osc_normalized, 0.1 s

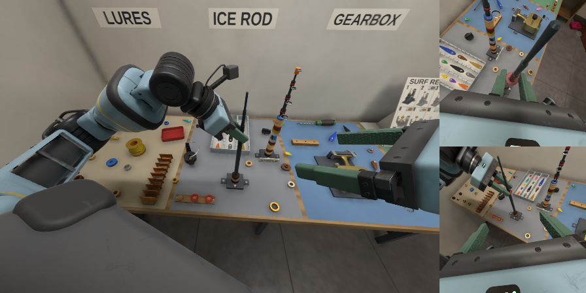R 414 -50 332, 38 68 -63, 87 -49 0, 110. L 496 115 245, 41 -55 -73, -80 -60 0, 26. Base. Head 26 46. Camera 202 35 504, 63 30 -72, 44 -90 0

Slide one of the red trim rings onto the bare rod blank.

[0.000, 0.000, 0.000, 0.000, 0.000, 0.000, -0.99, 0.001, -0.002, -0.032, 0.000, 0.000, 0.000, 0.57, 0.000, 0.000, 0.000, 0.000, 0.000]
